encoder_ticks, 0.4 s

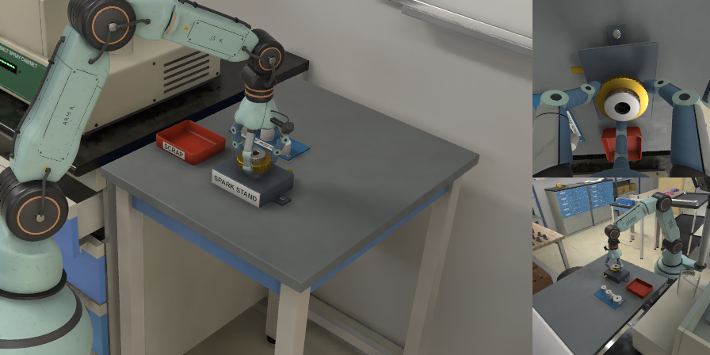R joints 23 10 96 5 65 -168, 423 -170 70, 0 0 -100, -80 60 0, 66, tips 0 -40 146, 37 20 146, -36 21 146. Torso joints 163. Base. Camera -867 -1190 1058, 67 51 -53, 64 -77 6
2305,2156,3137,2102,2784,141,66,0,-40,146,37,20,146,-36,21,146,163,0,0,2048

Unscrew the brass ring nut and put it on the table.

2305,2156,3134,2102,2788,222,75,0,-45,146,41,23,146,-41,23,146,164,0,0,2048
